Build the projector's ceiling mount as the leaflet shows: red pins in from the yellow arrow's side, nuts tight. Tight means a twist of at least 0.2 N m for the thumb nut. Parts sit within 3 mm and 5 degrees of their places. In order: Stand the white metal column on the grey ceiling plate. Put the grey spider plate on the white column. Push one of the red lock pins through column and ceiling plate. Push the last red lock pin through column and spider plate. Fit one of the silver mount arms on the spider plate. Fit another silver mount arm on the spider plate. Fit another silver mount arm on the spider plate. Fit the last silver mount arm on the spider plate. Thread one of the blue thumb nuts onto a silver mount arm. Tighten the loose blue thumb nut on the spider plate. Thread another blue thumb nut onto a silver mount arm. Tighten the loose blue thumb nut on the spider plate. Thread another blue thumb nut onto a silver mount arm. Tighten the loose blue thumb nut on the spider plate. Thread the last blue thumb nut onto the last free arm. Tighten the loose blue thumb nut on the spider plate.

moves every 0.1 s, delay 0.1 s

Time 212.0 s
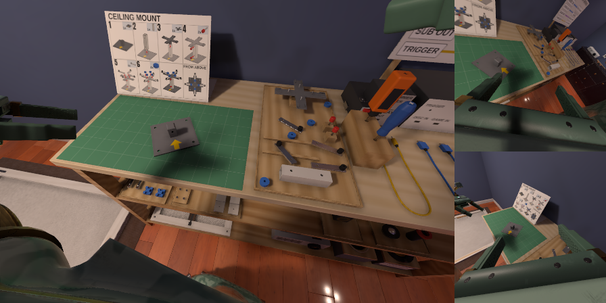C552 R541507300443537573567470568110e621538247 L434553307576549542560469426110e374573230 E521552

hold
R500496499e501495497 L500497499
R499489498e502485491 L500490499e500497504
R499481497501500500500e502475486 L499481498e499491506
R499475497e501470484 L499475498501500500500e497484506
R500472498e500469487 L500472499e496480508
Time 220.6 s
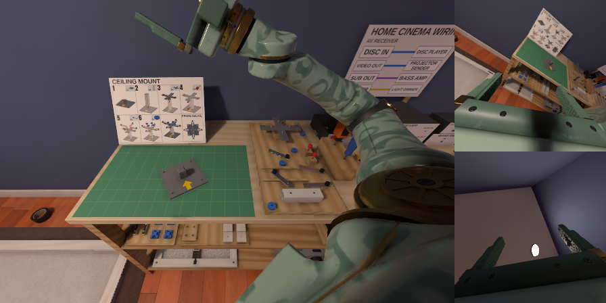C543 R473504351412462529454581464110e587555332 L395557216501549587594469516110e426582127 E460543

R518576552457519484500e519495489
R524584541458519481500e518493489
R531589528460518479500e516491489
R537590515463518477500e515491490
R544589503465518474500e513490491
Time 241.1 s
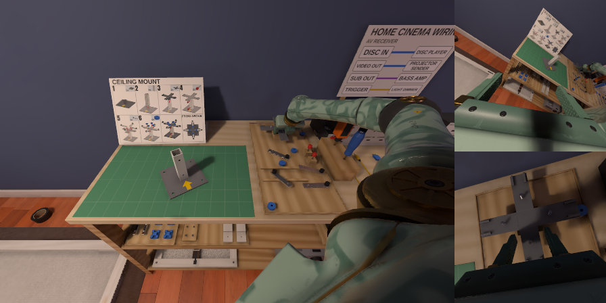C543 R567624415501587550600499499057e596551327 L395557216501549587594469516110e426582128 E460543

R500500500500500500460
R500500500500500500460
R500500500500500500460
R500499500500500500490
R500499500500500500490
R500496500500500500490
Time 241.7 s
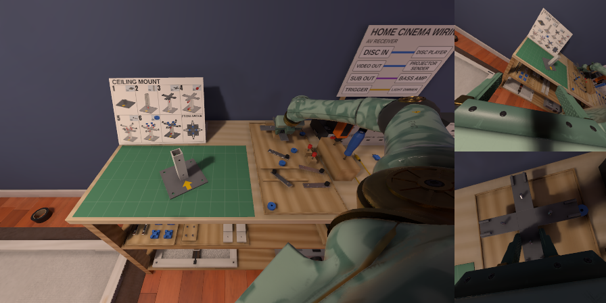C543 R567624415501587550600499499035e596551327 L395557216501549587594469516110e426582127 E460543

R500491500
R500483500
R500477499
R500474499
R500476499
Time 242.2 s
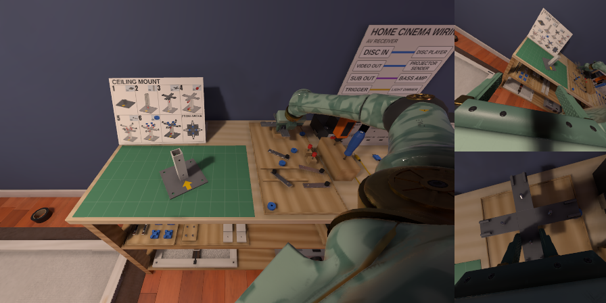C543 R567616415501587550600499499035e598548325 L395557216501549587594469516110e426582127 E460543

R500481500
R500487500
hold
R500497500
hold
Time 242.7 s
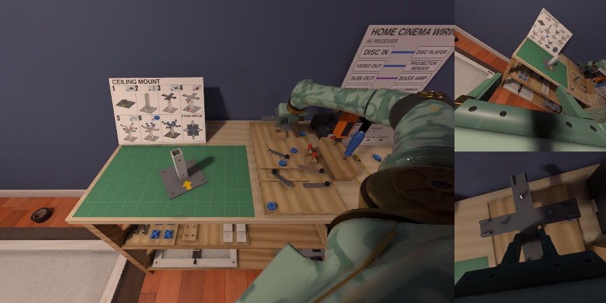C543 R567610415501587550600499499035e599547325 L395557216501549587594469516110e426582127 E460543

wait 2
R499497494501500500500
R496495488
R493491477
R489489468
R487487461
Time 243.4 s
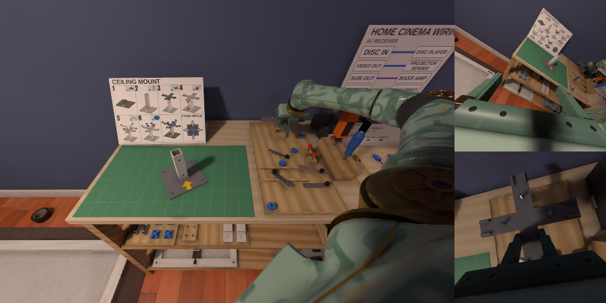C543 R565608408501586550600499499035e604544320 L395557216501549587594469516110e426582127 E460543

R482486458500499501500
R471486458500497501500
R459487459499494500500
R448487461499491500500
R441488463500489500500
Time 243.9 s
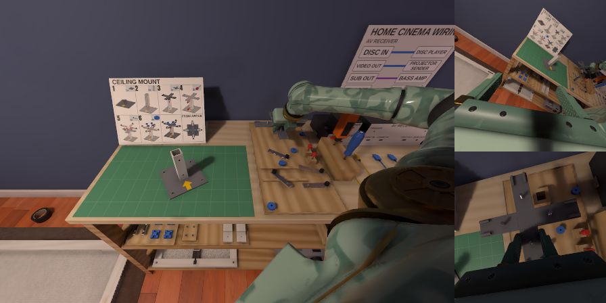C543 R549601387498586550600499505035e607542317 L395557216501549587594469516110e426582128 E460543

R439488464500488500500
R438488464500487500500
R438488465500486500500e470511526
R438489464500486500500e464508528
R438488464501487500500e458509529
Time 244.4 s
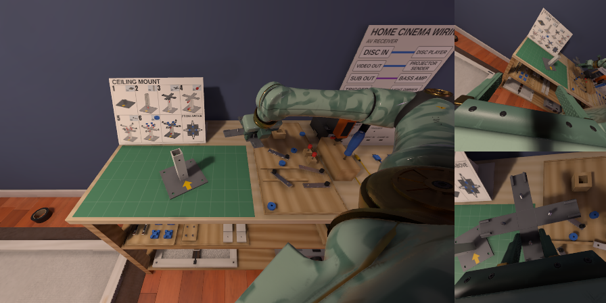C543 R514595367486587548596499529035e593547329 L395557216501549587594469516110e426582127 E460543

R439488464501487500500
R441488465500488501500
R444488467500490501500
R453490471501492501500
R462492477501494501500
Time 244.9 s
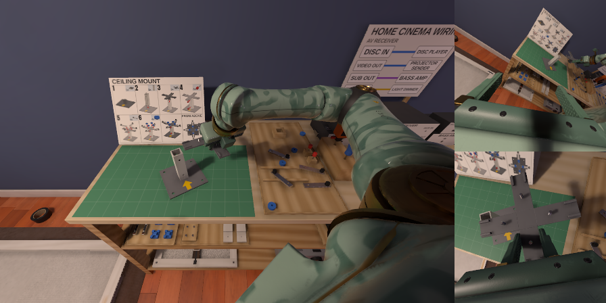C543 R486590350477586545589499546035e567550341 L395557216501549587594469516110e426582127 E460543

R474494485
R485496490500498500500
R494497495
hold
R500499500
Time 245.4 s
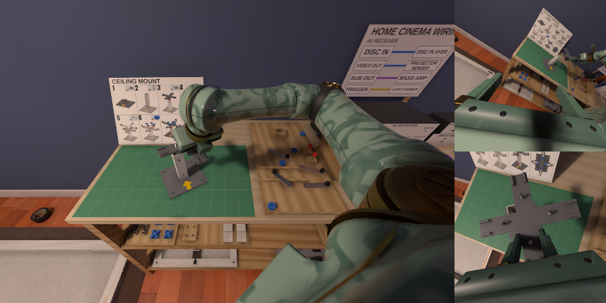C543 R476588345475586544586499550035e558549343 L395557216501549587594469516110e426582127 E460543

hold
hold
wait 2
R497499501
R491499503
R482498506501500501500
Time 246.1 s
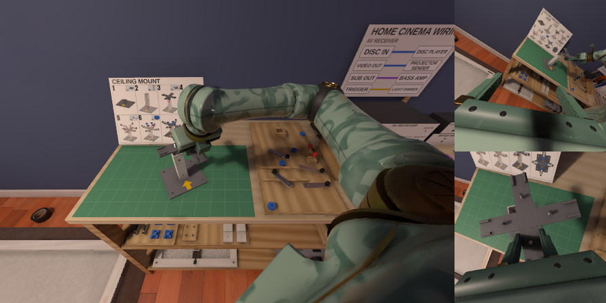C543 R474588345475586544586499550035e556550343 L395557216501549587594469516110e426582127 E460543

R475498509
R472498510500500501500
R473499509
R482502506
R492505502
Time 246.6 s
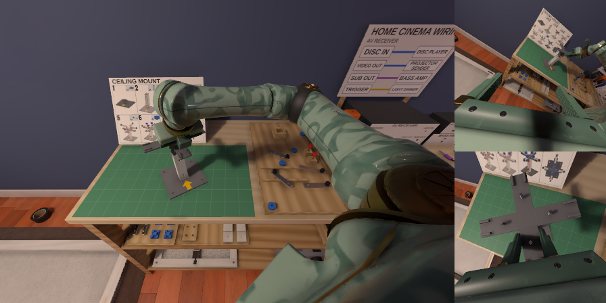C543 R462589350475586544586500550035e545551344 L395557216501549587594469516110e426582127 E460543

R498504500
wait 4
R501498500
hold
hold
R501498499
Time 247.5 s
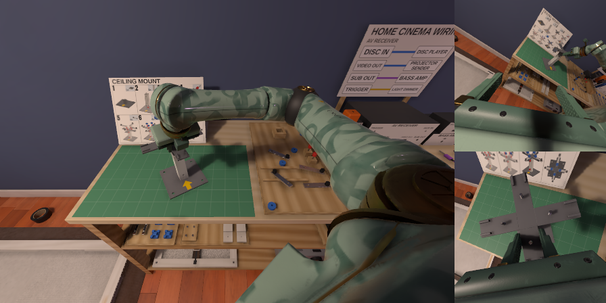C543 R461590350474586544586500550035e545552344 L395557216501549587594469516110e426582127 E460543

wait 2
R500499500
R500501500
R500503500
R501504499
R501504499
R500504500
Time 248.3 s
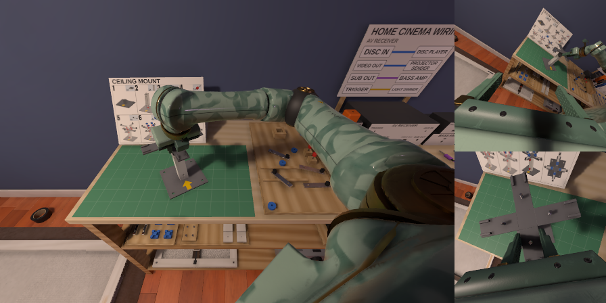C543 R461592350474586544586500550035e545553343 L395557216501549587594469516110e426582127 E460543

R500504500
R500505500
R501505499
R501504499
R500504499
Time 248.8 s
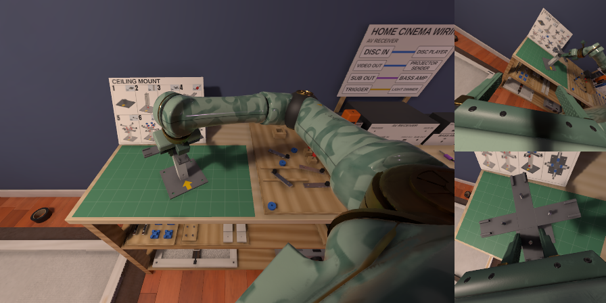C543 R461595350474586544586500550035e545555343 L395557216501549587594469516110e426582127 E460543

R500504500
R500504500
R501504500
R501505499
R500505499
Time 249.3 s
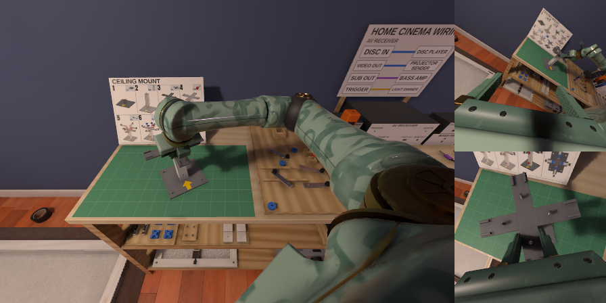C543 R461598350474586544586500550035e545556343 L395557216501549587594469516110e426582127 E460543

R500504499
R500504500
R500504500
R500504500
R501504499
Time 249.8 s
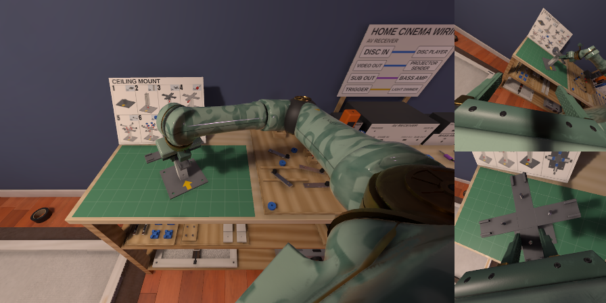C543 R461601350474586544586500550035e545558343 L395557216501549587594469516110e426582127 E460543

R501503499
R500502500
R500501500
R500501499
R501501499
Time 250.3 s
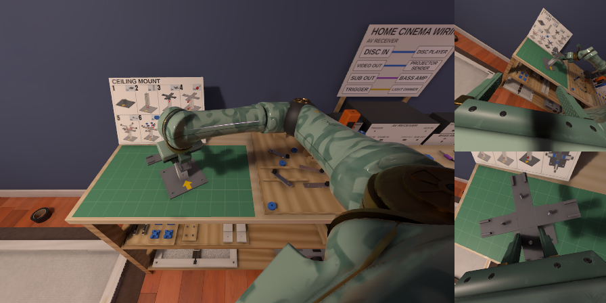C543 R461603350474586544586500550035e545559342 L395557216501549587594469516110e426582127 E460543

R501502499500500501500
R500502500
hold
R500502500
hold
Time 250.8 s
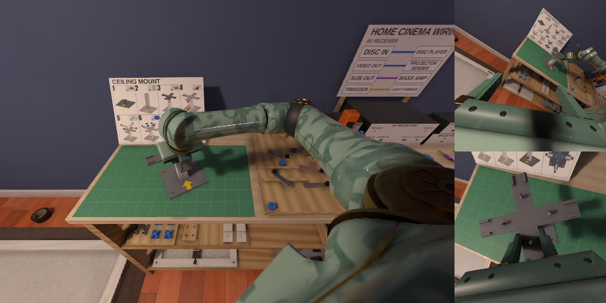C543 R461603350474586544586500550035e545559343 L395557216501549587594469516110e426582128 E460543

R500499500500500500500
hold
hold
hold
R500500500500500500519
hold
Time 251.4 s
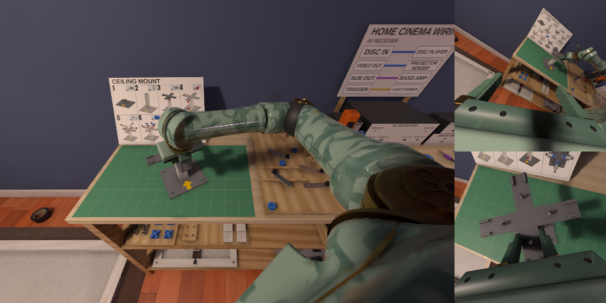C543 R461603350474586544586500550053e545559342 L395557216501549587594469516110e426582127 E460543

hold
hold
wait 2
R502495498
R504490497
R510480497499503502500
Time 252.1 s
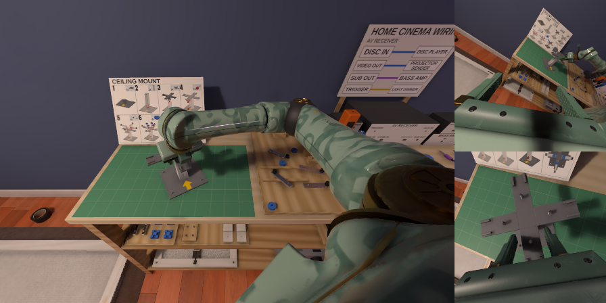C543 R462601349474586544586500550054e546558343 L395557216501549587594469516110e426582127 E460543

R519474498497508504487
R536481505493519509500
R552493513490530514486
R558501517488538517500
R556504518488542518500
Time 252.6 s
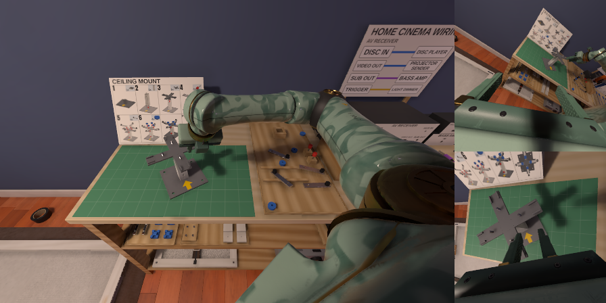C543 R482594353475586544597523511032e566553341 L395557216501549587594469516110e426582127 E460543

R551505517489543518500
R548505516490544518500
R546505515490544518500
R544504514491544518500
R543504514493543518500
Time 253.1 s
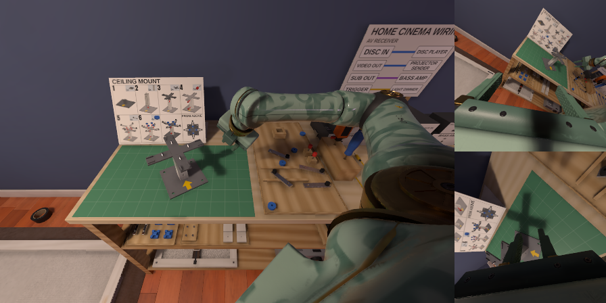C543 R509596362482587547555548431032e590549331 L395557216501549587594469516110e426582127 E460543

R542504514493543518500
R541504513494544518500
R540504513495544517500
R540504513495544517500
R541504513496544517500
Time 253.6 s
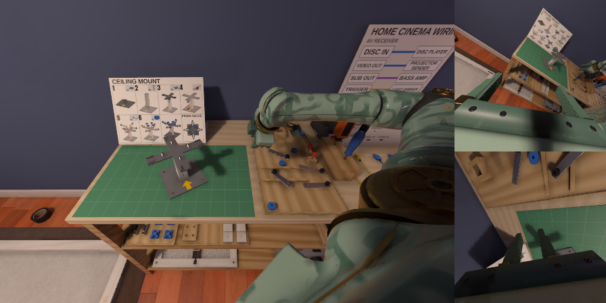C543 R529598369491587549480547414032e603544321 L395557216501549587594469516110e426582127 E460543

R541504513497544517500
R541503513498545517500
R541504512498545516500
R542504512499545515500e510495488
R544504513500545515500e509497488
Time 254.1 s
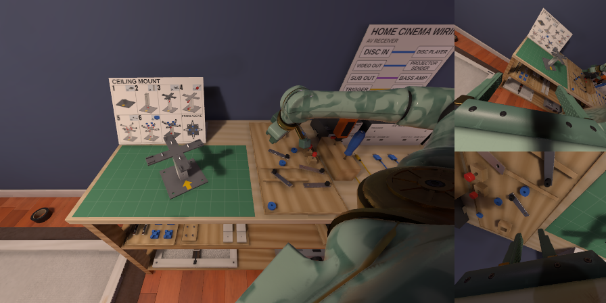C543 R551601375505587548412527460032e610539313 L395557216501549587594469516110e426582128 E460543

R546504514501545514500
R548505513501545513500
R550505514501545512500
R553505515501544510500
R554506515501542508500
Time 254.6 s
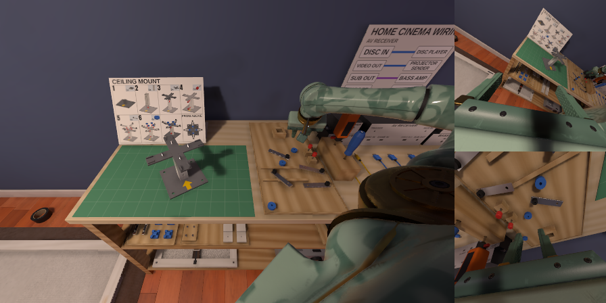C543 R580604383523590538412503547032e613537309 L395557216501549587594469516110e426582128 E460543

R545513512501534505500
R532519508500524503500
R517519504500512501500
R506515501500504500500
R500508500
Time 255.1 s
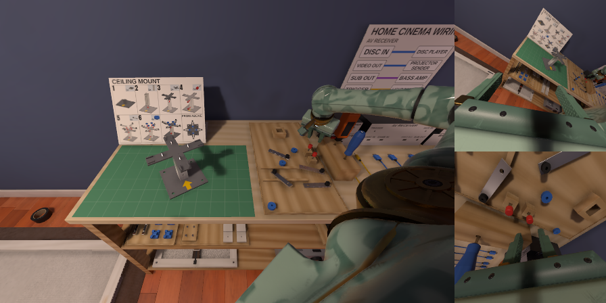C543 R592612386529591530430499571032e611539311 L395557216501549587594469516110e426582127 E460543

hold
hold
hold
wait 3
R500503501
R499508501
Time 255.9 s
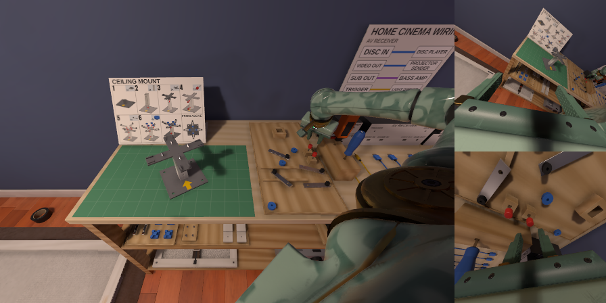C543 R592613387530591530430500571032e611539312 L395557216501549587594469516110e426582128 E460543

R499514501
R499518502
R499516501
R500511500
hold
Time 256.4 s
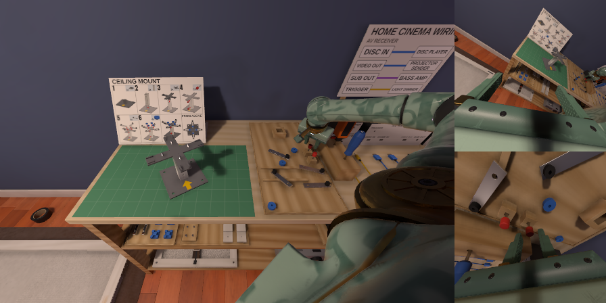C543 R592620387530591530430500571032e609541314 L395557216501549587594469516110e426582127 E460543

R499501500
hold
R500500500500499499468
hold
R500499500500500500500
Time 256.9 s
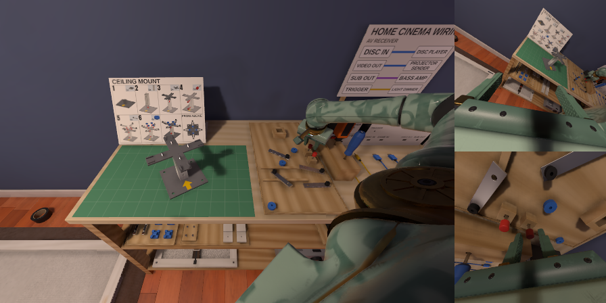C543 R592621387530590530429500570014e609541314 L395557216501549587594469516110e426582127 E460543

hold
R500496500
R500492500
R500484500
R500476499
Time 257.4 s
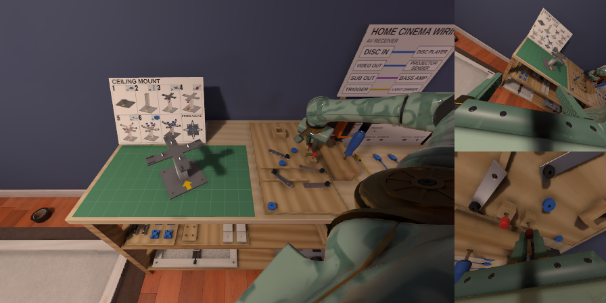C543 R591617387530591530429500571014e610540313 L395557216501549587594469516110e426582127 E460543

R501475499
R501480499e504500495
R500488500
hold
hold
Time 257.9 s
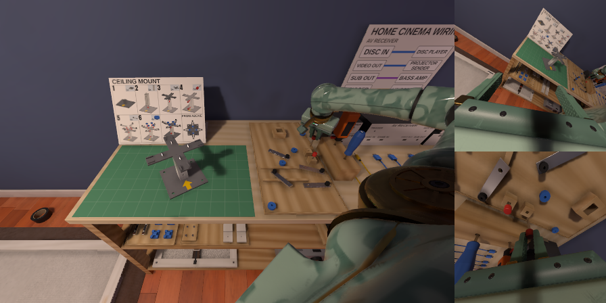C543 R592609387530591530429500571014e611539311 L395557216501549587594469516110e426582127 E460543

hold
R495499498501497499500
R488499495501492499500
R477499491501484497500
R467500487501476495500
R458501484501467492500
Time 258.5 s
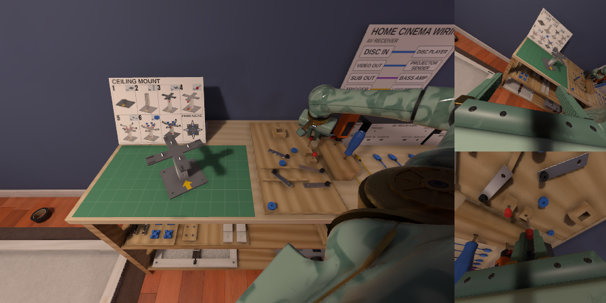C543 R582609384527589538415503553014e612538310 L395557216501549587594469516110e426582127 E460543

R453501482500460490500
R453501481499456488500
R455502482498455487500
R457504483498455486500
R459505483498456486500
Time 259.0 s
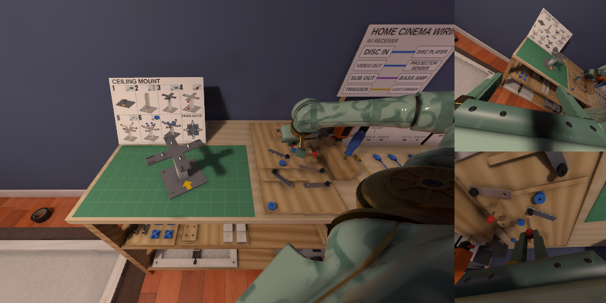C543 R560609376512586550404522486014e611539312 L395557216501549587594469516110e426582128 E460543

R461504484499456485500
R462504484500456484500
R463505484501456483500
R464506484501456483500
R464507484503456482500
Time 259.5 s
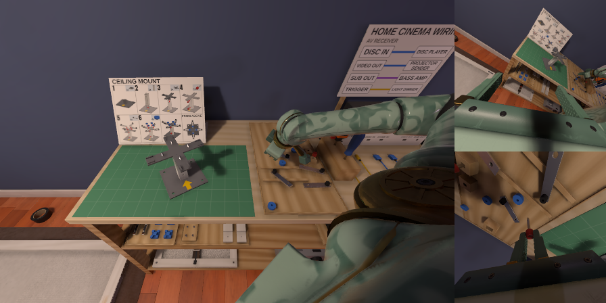C543 R538613366494585552462546420014e606543317 L395557216501549587594469516110e426582127 E460543

R464507484504457482500
R465507484506457482500
R465507485508457482500
R464508484510458481500e479515517
R464509484512458481500
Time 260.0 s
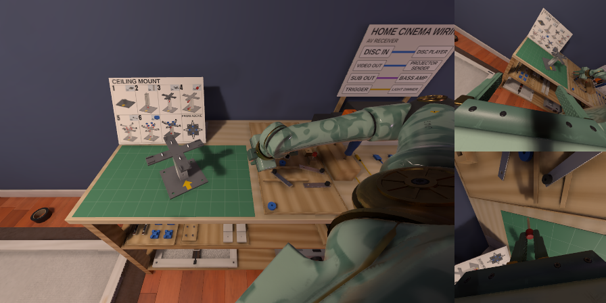C543 R521617359483584552537554424014e598551325 L395557216501549587594469516110e426582128 E460543

R463508485514459481500
R463510484516461481500
R462509483520462481500
R461509483523464482500
R460509482526467483500
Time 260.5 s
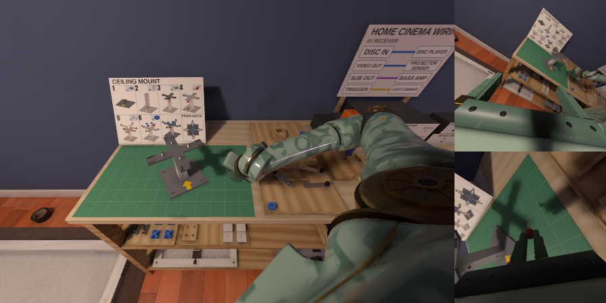C543 R501622351472575559590542489014e582563333 L395557216501549587594469516110e426582127 E460543

R458509481528471484500e457529509
R455508482531475487500
R454508484532479489500
R457508488525486493500
R463508492516492496500
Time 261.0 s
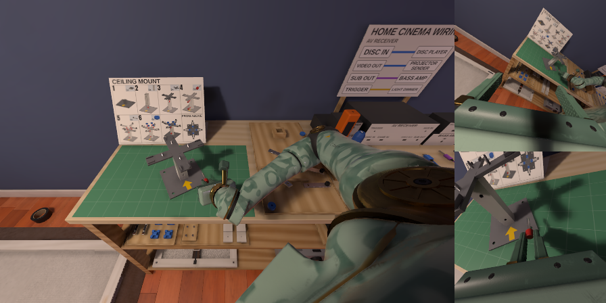C543 R477627342457548576589506546014e558579335 L395557216501549587594469516110e426582127 E460543

R473507495507496499500
R483505498502499500500
R493502500
hold
hold
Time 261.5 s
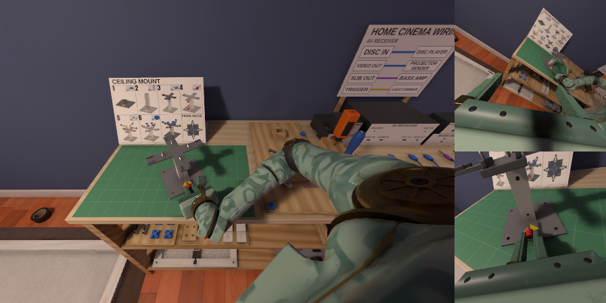C543 R467629340454541579587500550014e549583333 L395557216501549587594469516110e426582127 E460543

hold
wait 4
R499499502
R498499504499500500500
R498499505
R498500505
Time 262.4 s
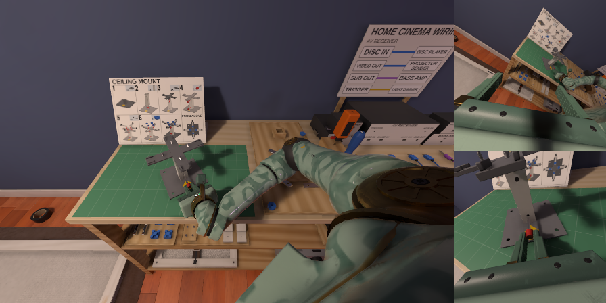C543 R466629342455542579587500550014e549582334 L395557216501549587594469516110e426582127 E460543

R498500505
R497499504
R497499504
R497499505
R498500505
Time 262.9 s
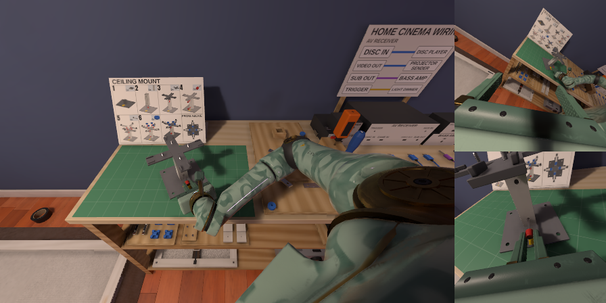C543 R464629345455542579587500550014e549581334 L395557216501549587594469516110e426582128 E460543

R498500504
R497500504
R497500505e496494503
R497500505e497494503
R497499505
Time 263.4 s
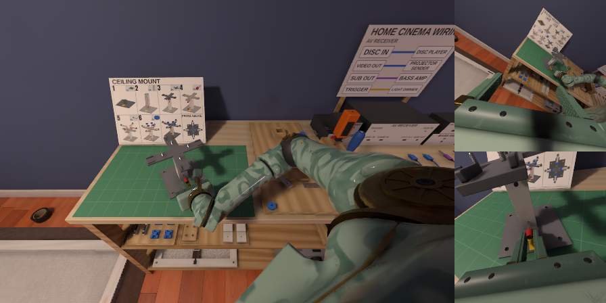C543 R463629347454542579587500550014e547579335 L395557216501549587594469516110e426582128 E460543

R498499504
R498500505
R498500505
R497499504
R497499504
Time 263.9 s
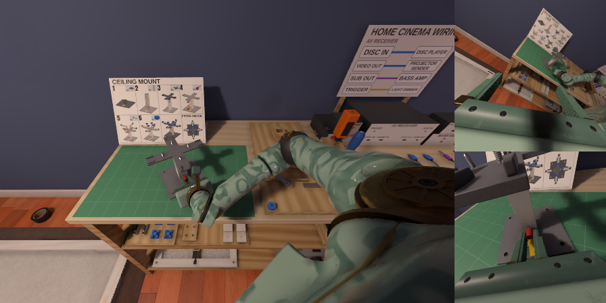C543 R461629350455542579587500550014e546578336 L395557216501549587594469516110e426582128 E460543

R498500504
R498500504
R498500504
R499499503
R499499502
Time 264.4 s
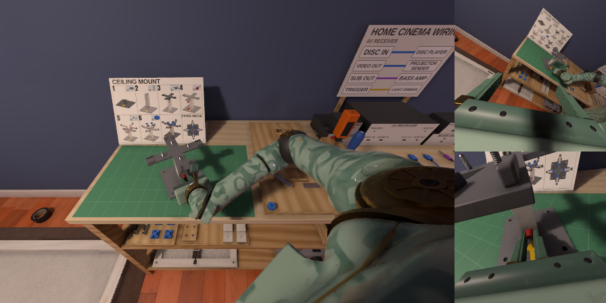C543 R460629352455542579587500550014e546578336 L395557216501549587594469516110e426582128 E460543

R499500502
R499500502
R499499503
hold
R500500500
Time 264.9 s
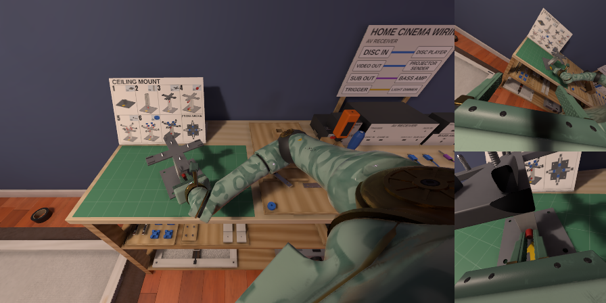C543 R460629352454542578587500550014e546577336 L395557216501549587594469516110e426582128 E460543

hold
hold
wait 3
R500500500500500500516
hold
hold
